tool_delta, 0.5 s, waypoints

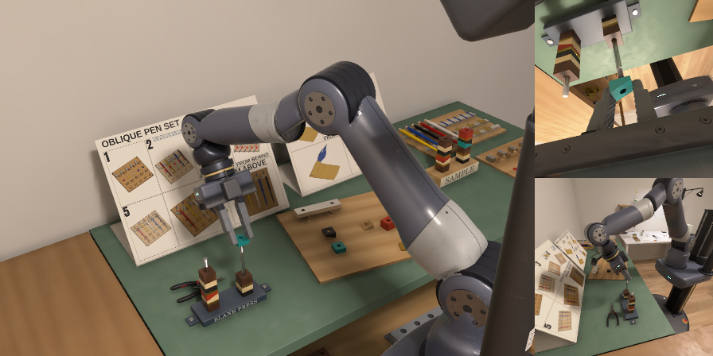R -86 711 947, 28 85 -45, 85 0 53, 25. Base. Camera 876, -2 52 85, 100 4 0

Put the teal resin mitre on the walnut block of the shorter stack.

R517500527500500500475 B500500500
